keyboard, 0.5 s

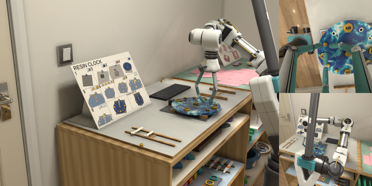R 319 493 1435, 0 100 0, -30 0 95, 25, tips 0 -19 200, 16 10 200, -16 9 200. Base. Camera 1418, 0 30 95, 100 0 0

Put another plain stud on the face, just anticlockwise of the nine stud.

> a5 r10 w31 x1
